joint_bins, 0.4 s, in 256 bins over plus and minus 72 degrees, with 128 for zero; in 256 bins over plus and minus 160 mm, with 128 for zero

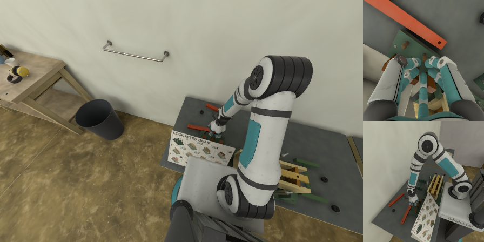R joints -12 38 126 0 16 121, 449 82 111, -1 0 -100, -32 -95 0, 24, tips 0 -22 146, 18 -6 146, 11 15 146, -11 15 146, -17 -6 146. Torso joints 820. Base. Camera 7 208 949, 48 14 -86, 29 -96 0

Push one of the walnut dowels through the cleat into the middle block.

128 129 127 128 127 128 40 128 129 128 128 128 128 128 128 128 128 128 128 128 128 128 128 128 128 128
